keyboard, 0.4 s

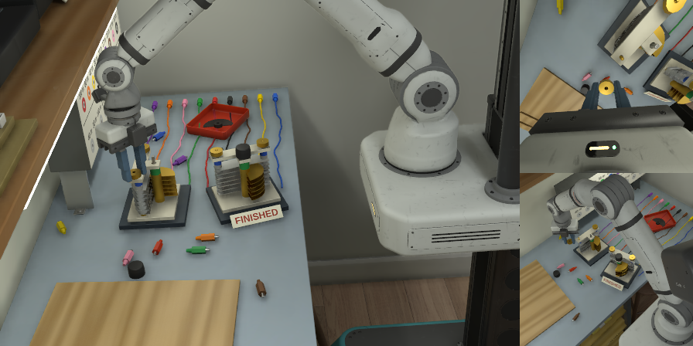R -303 759 1279, 0 100 0, 70 0 72, 27. Base. Camera 924, -3 52 85, 100 6 0

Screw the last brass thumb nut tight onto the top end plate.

> a6 r2 w45 q28 x4
